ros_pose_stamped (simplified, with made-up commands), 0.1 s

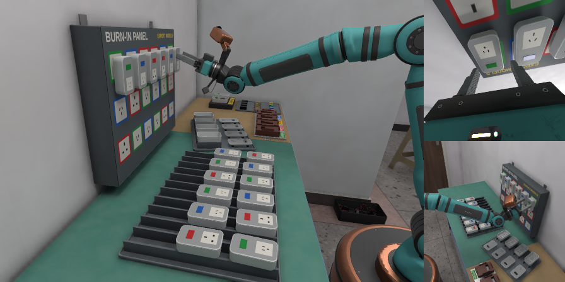R 771 -608 345, 85 -39 34, 42 91 1, 69. Camera 927 427 437, -25 -89 -39, -97 25 4
pose: {position: {x: 0.7715, y: -0.6083, z: 0.3445}, orientation: {x: 0.126, y: 0.560, z: -0.172, w: 0.800}}
gripper: {position: 0.0687}

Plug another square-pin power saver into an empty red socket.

pose: {position: {x: 0.7604, y: -0.5533, z: 0.3277}, orientation: {x: 0.167, y: 0.609, z: -0.158, w: 0.759}}
